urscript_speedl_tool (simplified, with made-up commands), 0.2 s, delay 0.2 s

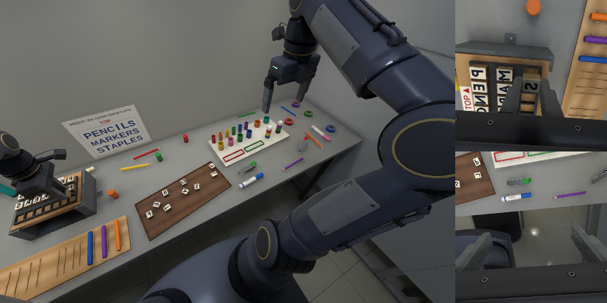R 157 271 413, 0 100 0, 89 0 46, 110. L -543 511 257, 0 100 0, 47 0 -88, 23. Base. Camera 648, 0 76 65, 100 0 0

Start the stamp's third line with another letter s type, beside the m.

right: speedl(in_tool([0.000, 0.000, 0.000, 0.00, 0.00, 0.00]), a=5)
right: rq_move(0)
left: speedl(in_tool([-0.002, 0.000, 0.033, 0.00, 0.00, 0.00]), a=5)
left: rq_move(255)
set_base([0.000, 0.000, 0.00])
